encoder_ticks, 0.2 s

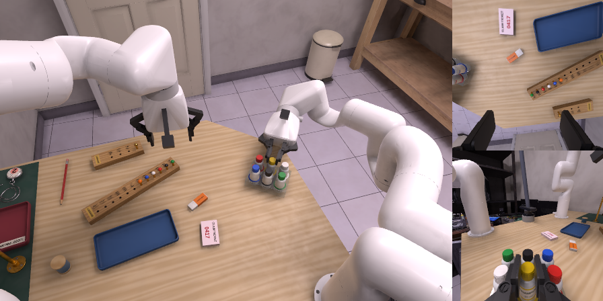R joints 133 -95 -105 69 -16 124 -113, 454 -271 949, -86 50 -9, 50 86 0, 19. L joints 22 9 17 109 -3 62 -140, 463 16 1072, 0 0 -100, 0 100 0, 89. Camera -65 -29 1625, 63 -12 -76, -18 -98 0
3560,973,851,2836,1864,3457,764,19,2298,2149,2241,3291,2015,2757,455,89

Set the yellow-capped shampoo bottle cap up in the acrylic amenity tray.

3563,967,848,2830,1857,3457,758,0,2298,2149,2241,3291,2015,2757,455,89
